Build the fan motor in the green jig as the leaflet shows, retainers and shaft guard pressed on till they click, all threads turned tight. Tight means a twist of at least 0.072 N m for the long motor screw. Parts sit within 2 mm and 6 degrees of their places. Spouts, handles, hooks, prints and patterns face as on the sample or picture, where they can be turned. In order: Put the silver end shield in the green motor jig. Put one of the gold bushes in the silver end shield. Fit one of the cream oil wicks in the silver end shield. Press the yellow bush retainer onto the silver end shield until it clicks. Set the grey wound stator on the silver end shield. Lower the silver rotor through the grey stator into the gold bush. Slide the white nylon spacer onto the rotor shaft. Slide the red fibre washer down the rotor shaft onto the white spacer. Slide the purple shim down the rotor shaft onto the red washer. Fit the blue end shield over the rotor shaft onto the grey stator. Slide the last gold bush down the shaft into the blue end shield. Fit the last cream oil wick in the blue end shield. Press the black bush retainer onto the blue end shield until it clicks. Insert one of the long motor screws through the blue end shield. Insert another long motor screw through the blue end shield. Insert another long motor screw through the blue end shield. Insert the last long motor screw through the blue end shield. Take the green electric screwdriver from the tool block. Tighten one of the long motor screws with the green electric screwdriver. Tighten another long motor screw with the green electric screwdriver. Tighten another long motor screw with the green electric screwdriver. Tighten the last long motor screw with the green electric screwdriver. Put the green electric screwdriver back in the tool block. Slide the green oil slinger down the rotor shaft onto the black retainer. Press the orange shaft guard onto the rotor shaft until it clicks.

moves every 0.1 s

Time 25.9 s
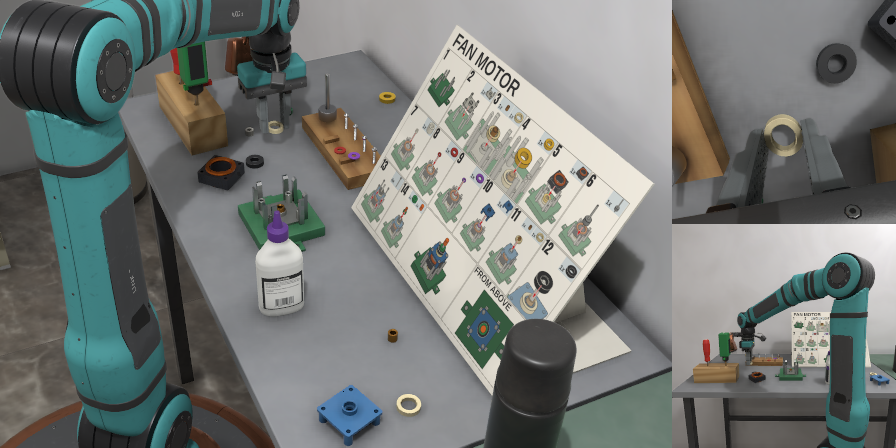C539 R470715577500600500409500459029

R506474439
R506478436
R506481435
R506484434
R506488433
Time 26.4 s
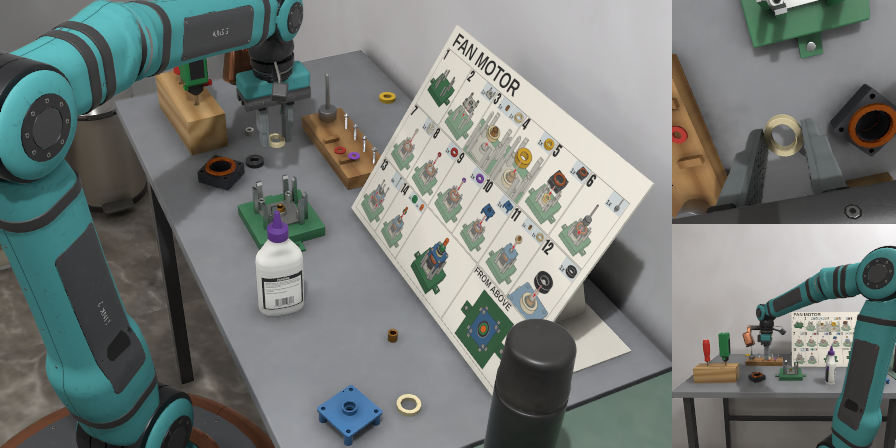C539 R472706550500600501409500459029

R506491434
R506496437
R505501443
R504511458
R502519473
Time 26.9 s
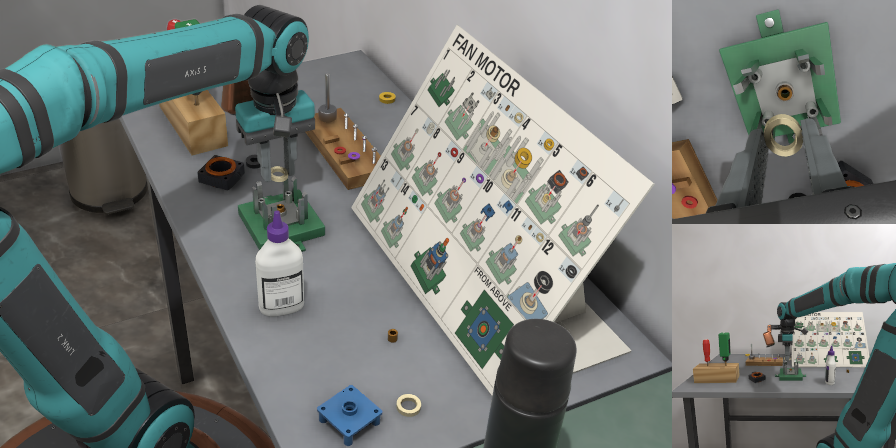C539 R475705524500600501409500459029

R501523487
R500521494
R500513498
hold
hold
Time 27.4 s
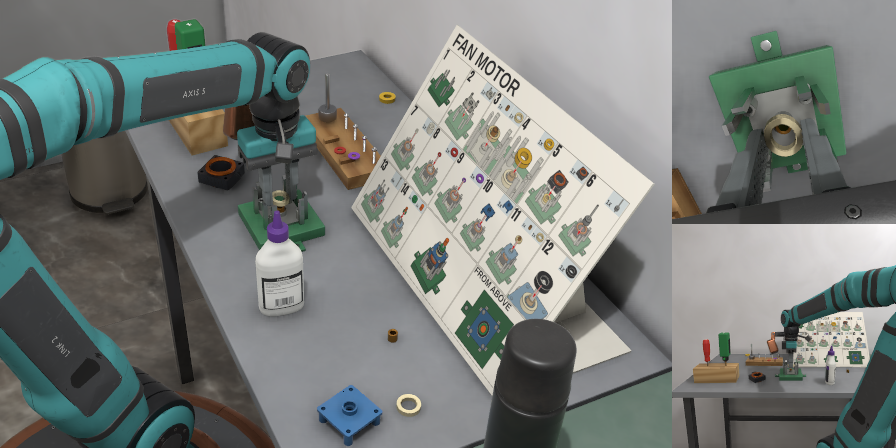C539 R475713520500600500409500459029

hold
hold
hold
R499500500
hold
hold
R499499500
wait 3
R500504499
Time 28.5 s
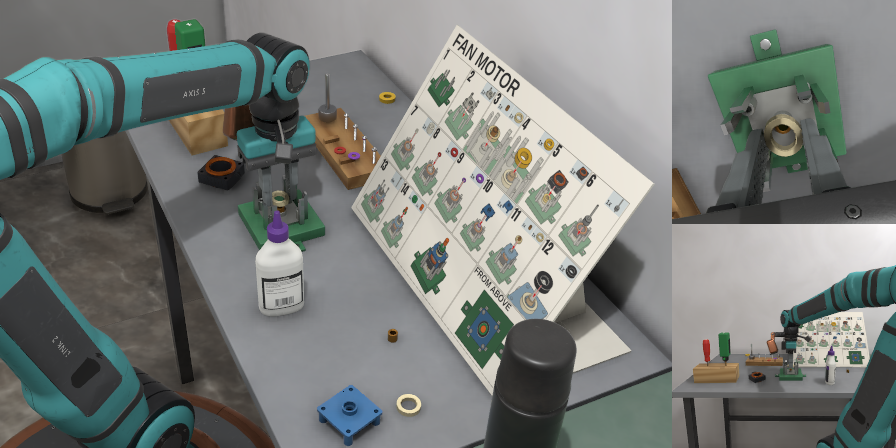C539 R475713521500600500409500459029

R500509500
R500512500
R500510500
R499506499
hold
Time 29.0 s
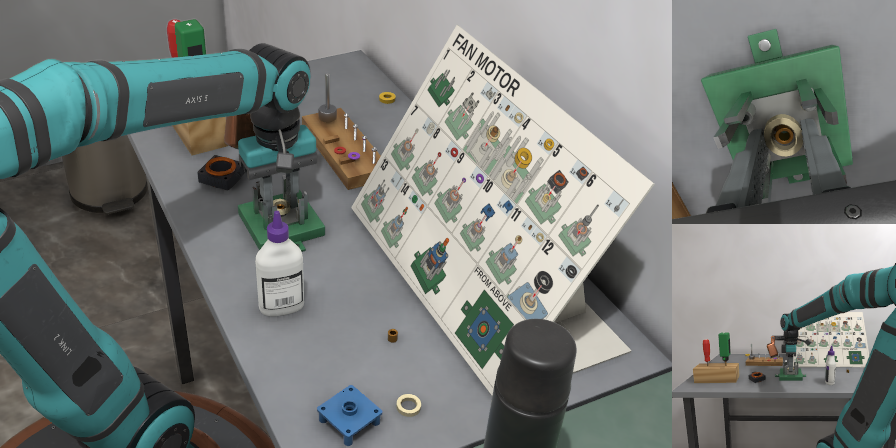C539 R475718521500600500409500459029

hold
hold
R500499500500500500508
hold
hold
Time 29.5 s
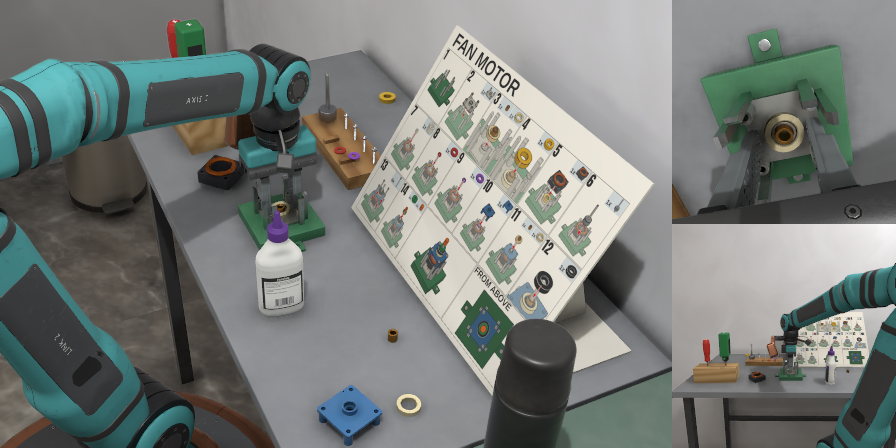C539 R475718521500600500409500459037

R499499499
hold
hold
R499492499
R500483500
R502471504500498499500
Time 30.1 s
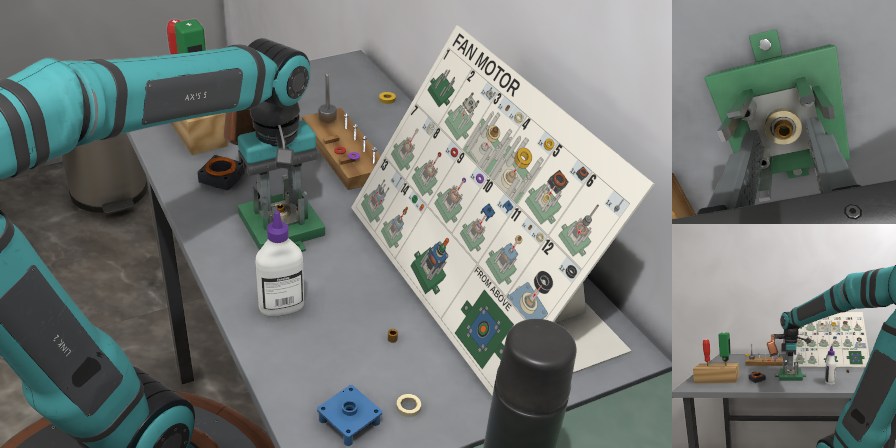C539 R475714521500600500409500459037

R505463511500497499514
R511462524499493498500
R518467538499491497500
R524476549498488496500
R526484555498487496500
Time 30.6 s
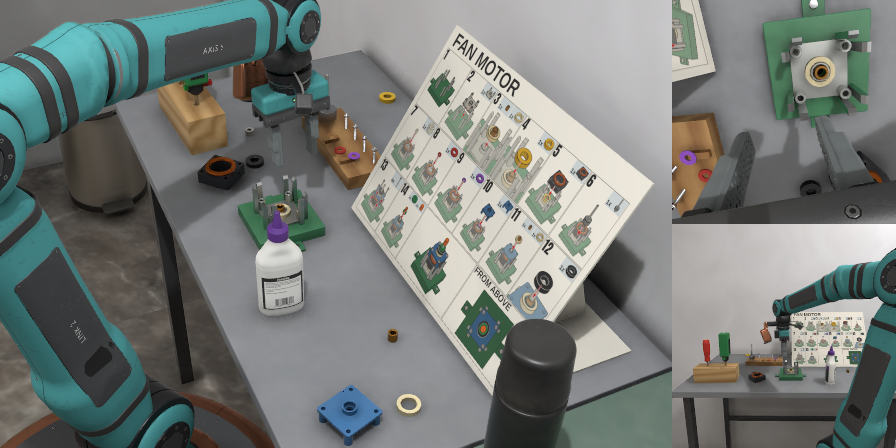C539 R481701533503600499414502450051

R527492557498487496500
R527497557498487496500
R528500557498487496500
R528502557497486496500
R528504557497487496500
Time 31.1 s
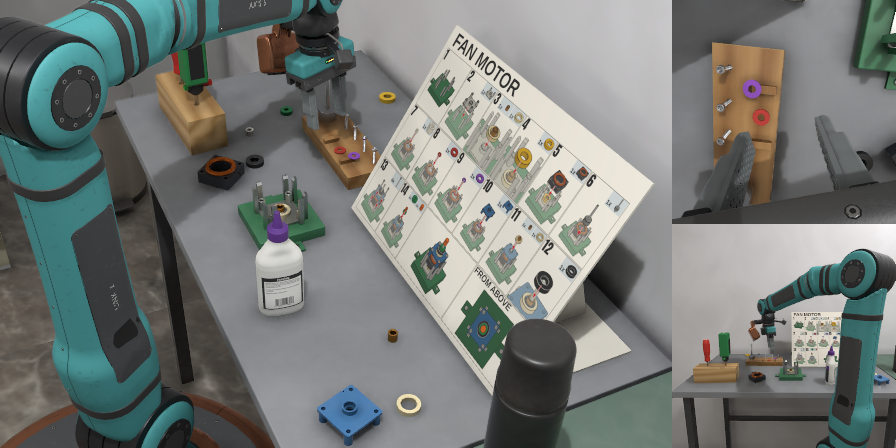C539 R495700561510599496427504431051

R527506556497487496500
R527508556498487496500
R527510556497487496500
R527511556497487497500
R527512556497487497500
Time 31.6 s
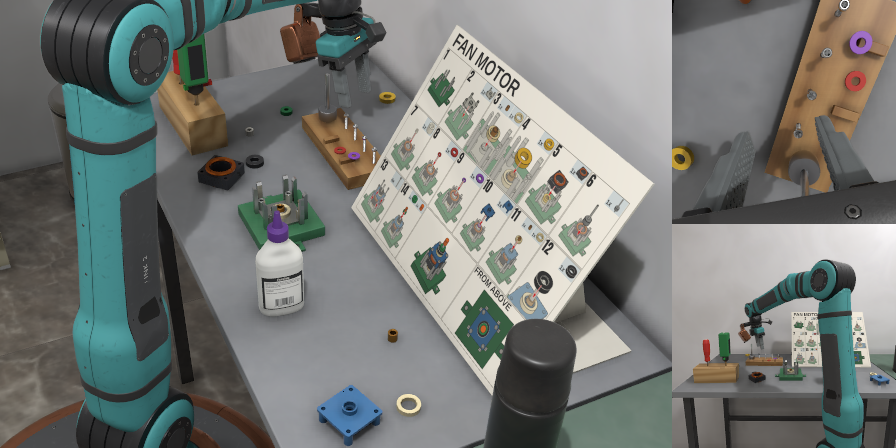C539 R507704586516598493443504418051

R527513555497486497500
R527515554497487496500
R527517553496487496500
R526519552496488497500
R523520547497490498500
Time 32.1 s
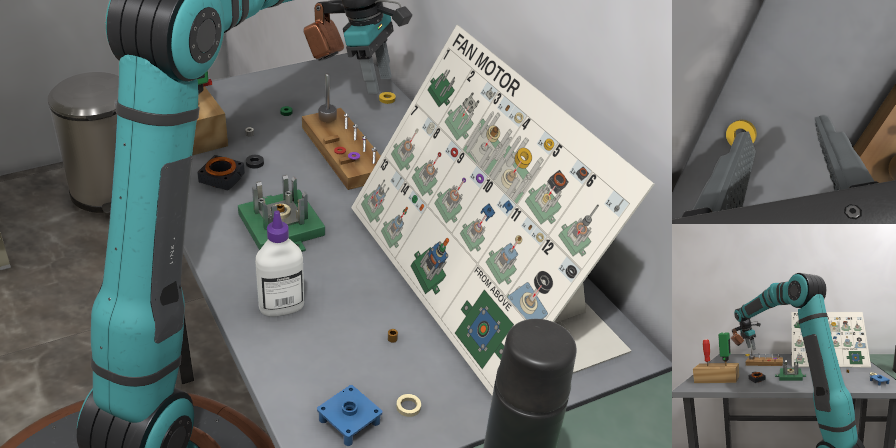C539 R519712610522597491460500408051

R519520539499494498500
R513518526500497499500
R507515513
R503509505
hold
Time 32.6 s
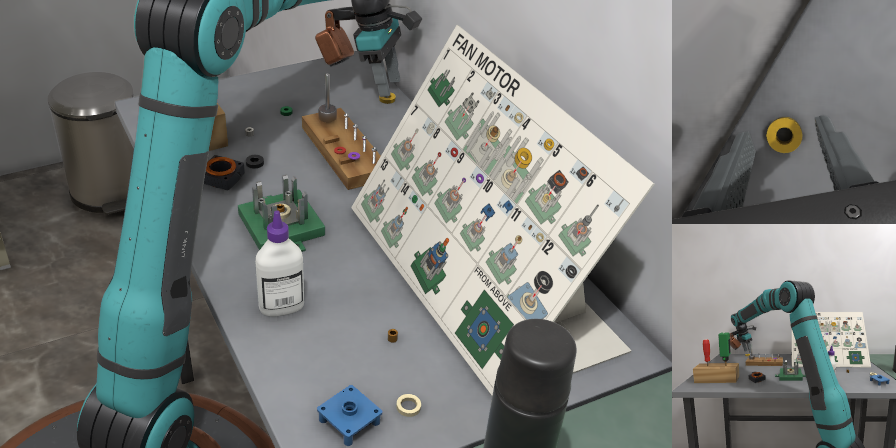C539 R524719619524597491463500407051

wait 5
R500498498
hold
hold
hold
R500505499
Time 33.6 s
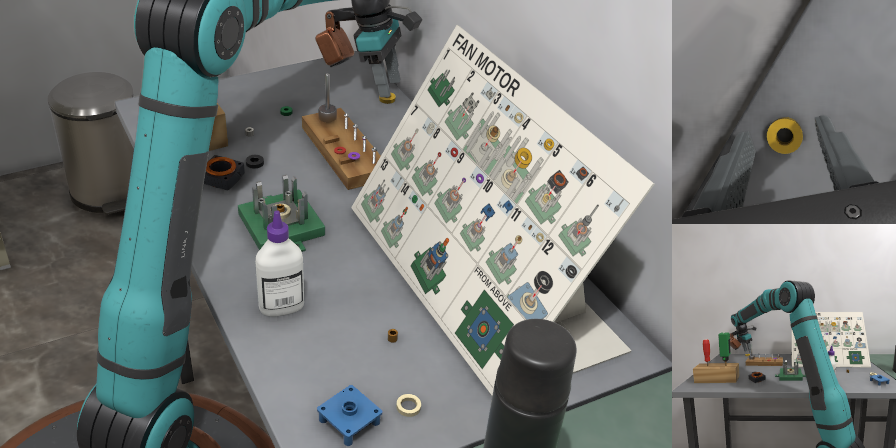C539 R524719619524597491463500407051

R500512500
R500515500
R500513500
R499507499
hold
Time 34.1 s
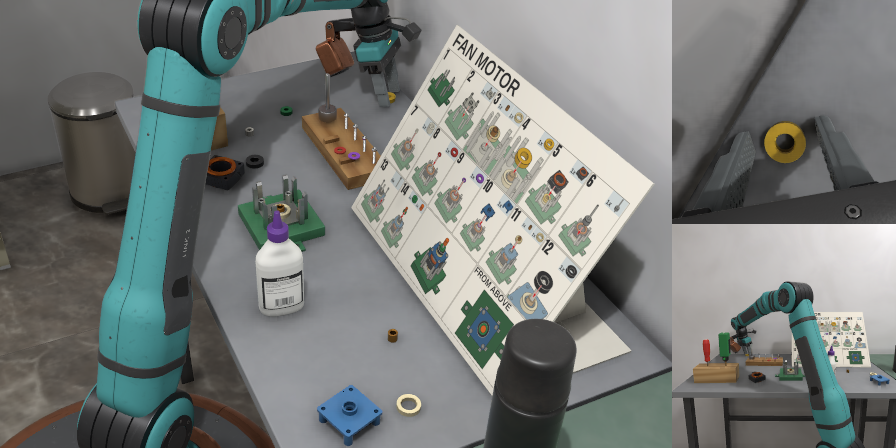C539 R524725620524597491463500407051

hold
R500498498500500500467
hold
hold
R500499499
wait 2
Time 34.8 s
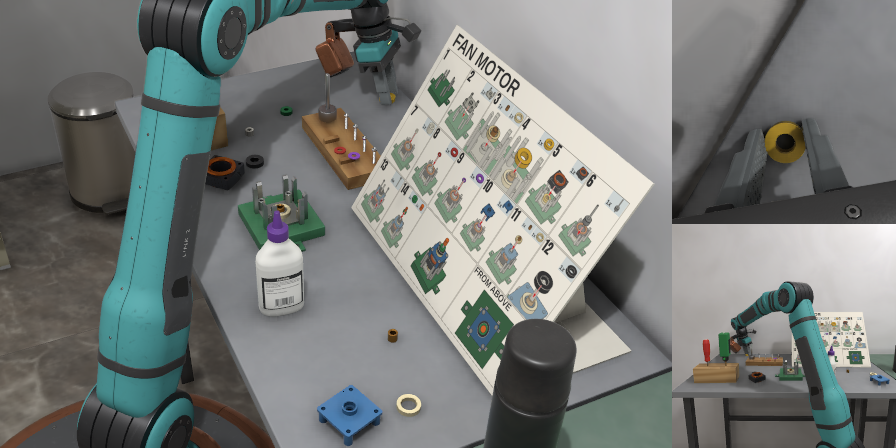C539 R524725620524597491463500407031

R499491498
R498483496
R494473487500502500500
R490467477500504500500
R483466463501507500500
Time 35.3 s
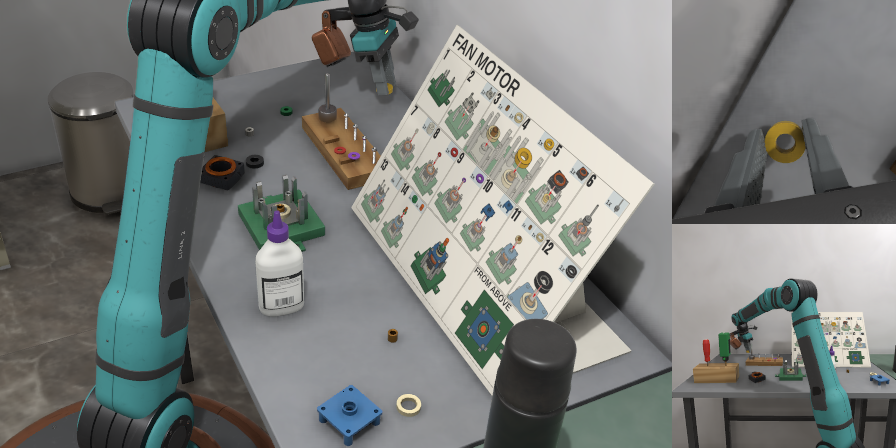C539 R522716615523597490461500408031

R478467453501510501500
R475472446501513501500
R474476444500514501500
R473481442500514501500
R473483441500514501500
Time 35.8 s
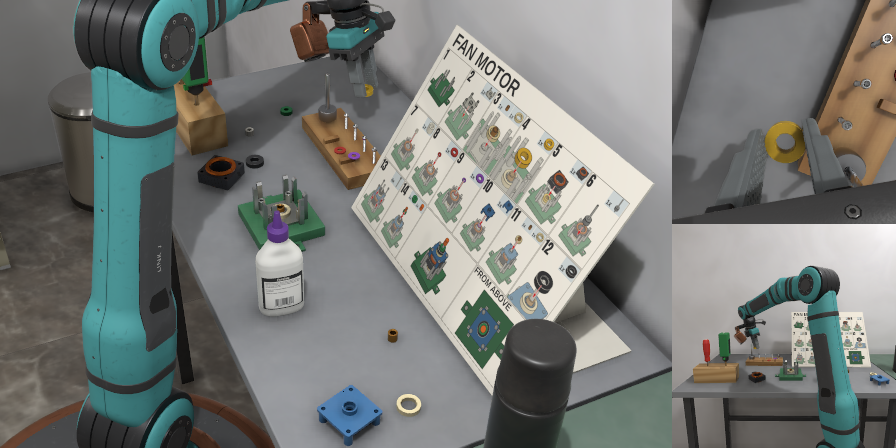C539 R510706591520597487444501417031

R472485440500514501500
R472486440500514501500
R472488440499514500500
R472490440499514500500
R472492440499514500500
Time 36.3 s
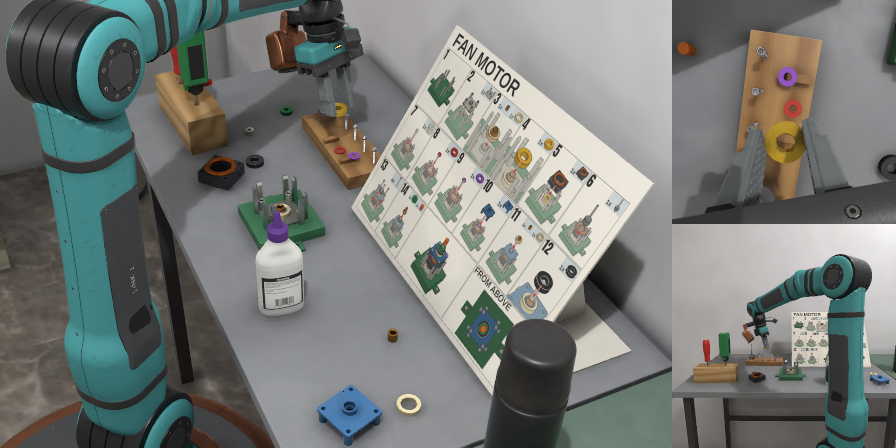C539 R498701565517597483428501431031

R472493440500514501500
R472495440500514500500
R472497440499514500500
R471499440499514500500
R471501440499513500500
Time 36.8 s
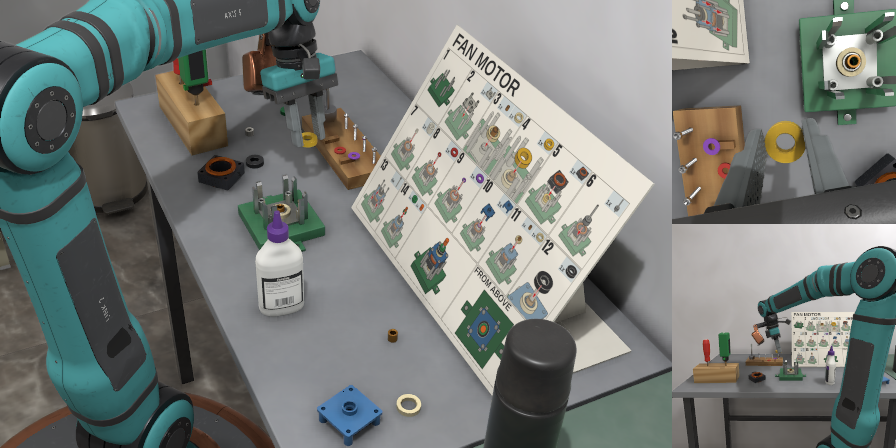C539 R487699542513597480416500446031

R472506442499512500500
R475511446499510500500
R481518458499507500500
R487523472499504500500
R493524485
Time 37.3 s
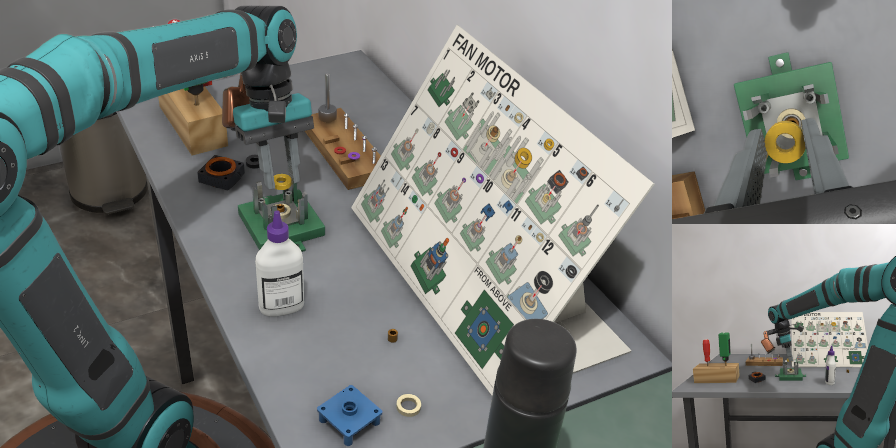C539 R476707520511597477409500459031

R497520494500501500500
R498512498
R499505500
hold
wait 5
R499500500
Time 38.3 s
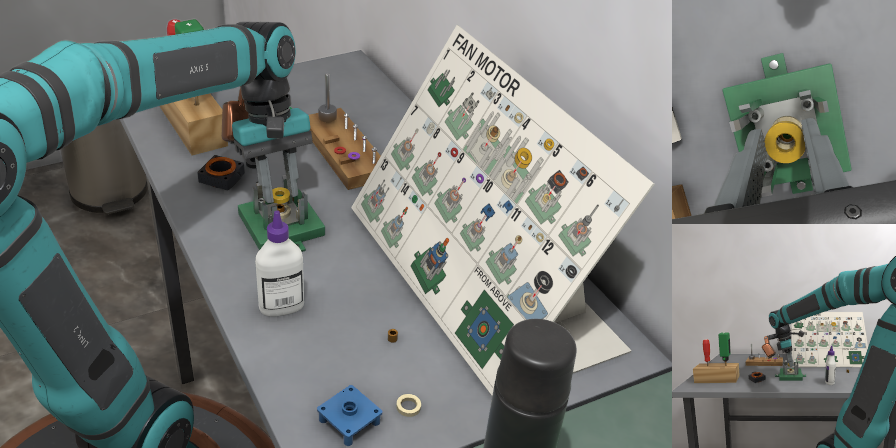C539 R476711519510597477409500459031

hold
hold
hold
R500505499
R500511499
R500514499
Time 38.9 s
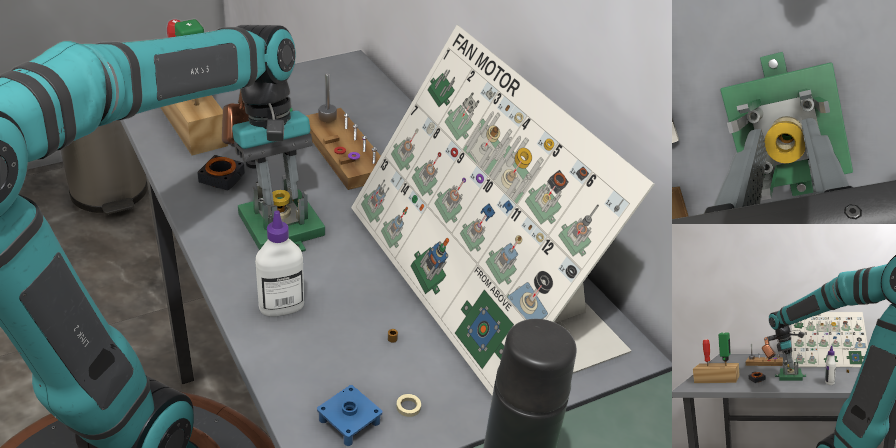C539 R476713519510597477409500459031

R499512499
R499507499
hold
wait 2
R500502500
R500506500
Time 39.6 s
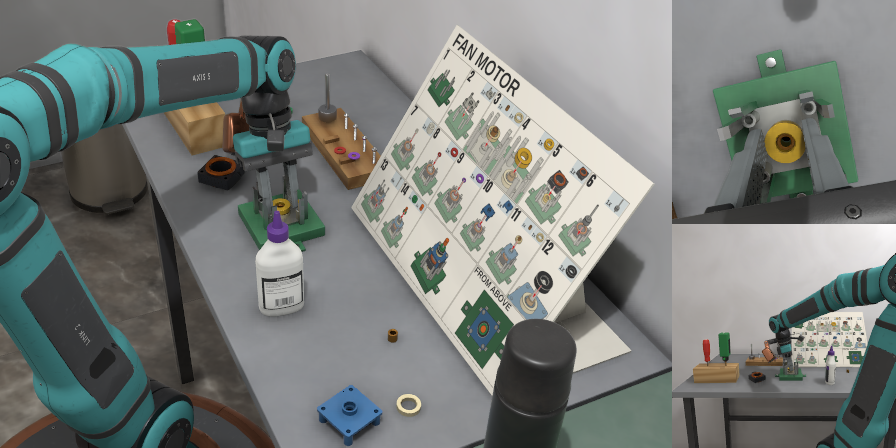C539 R476717519510597477409500459031

R499508500
R499511499
R499512499
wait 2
R500514499
R500516499
R500517499
